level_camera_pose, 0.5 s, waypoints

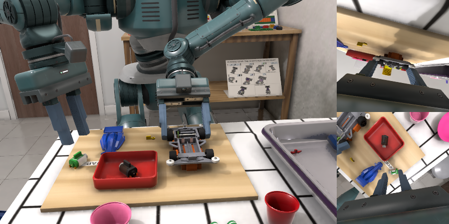R -171 212 445, 19 98 -9, -44 0 -90, 30. L 26 248 509, 2 60 -80, 100 1 3, 74. Base. Camera 283, -1 37 93, 100 3 0
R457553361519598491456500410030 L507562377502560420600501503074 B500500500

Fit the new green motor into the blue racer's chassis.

R457556361519598490453500411030 L507566377502562422600501503066
